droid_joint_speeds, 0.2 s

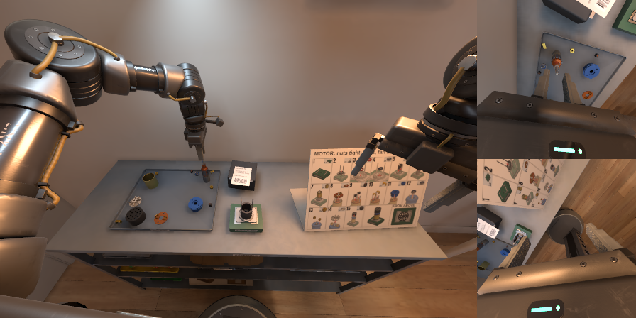R joints 150 41 -113 133 -74 45 -142, 359 -267 340, 0 0 -100, -64 -77 0, 110. L joints 116 17 -128 82 -64 29 -110, 604 210 168, 0 0 -100, -99 -12 0, 26. Torso joints 686. Base. Camera 133 9 588, 73 8 -67, 11 -99 0

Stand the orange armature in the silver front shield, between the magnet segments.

[0.00, 0.01, 0.00, 0.00, 0.00, 0.00, 0.00, 0.00, -0.01, 0.00, 0.00, 0.01, 0.00, -0.01, 0.01, 0.76, 0.000, 0.000, 0.000, 0.00]
